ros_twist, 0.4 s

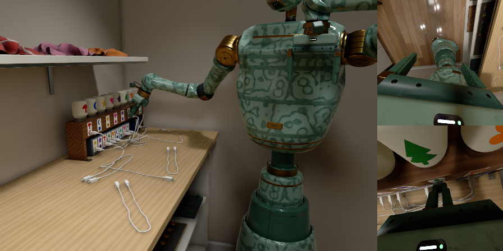R 89 -788 121, 18 -48 -86, -94 -34 -1, 11. L 295 141 359, 0 0 -100, 0 -100 0, 110. Base. Camera 1195 317 412, -81 -54 -22, -56 83 0

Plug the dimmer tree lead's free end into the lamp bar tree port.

right_twist: {linear: {x: 0.000, y: 0.001, z: 0.000}, angular: {x: 0.00, y: 0.01, z: 0.00}}
right_gripper: {position: 0.021}
left_twist: {linear: {x: 0.000, y: 0.000, z: 0.000}, angular: {x: 0.00, y: 0.00, z: 0.00}}
left_gripper: {position: 0.110}
cmd_vel: {linear: {x: 0.000, y: 0.001}, angular: {z: -0.001}}
